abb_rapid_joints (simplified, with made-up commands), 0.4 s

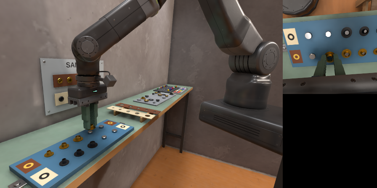R joints -79 59 71 0 50 48, 231 564 47, 0 -1 -100, -53 85 -1, 17. Torso joints 494. Base. Camera -217 654 244, 83 -51 -22, -51 -86 5
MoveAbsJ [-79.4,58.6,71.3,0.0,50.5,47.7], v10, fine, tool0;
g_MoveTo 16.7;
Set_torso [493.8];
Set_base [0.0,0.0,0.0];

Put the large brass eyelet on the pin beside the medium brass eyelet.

MoveAbsJ [-79.4,59.1,71.3,0.1,49.7,47.6], v20, fine, tool0;
g_MoveTo 0.0;
Set_base [0.1,-0.2,0.0];
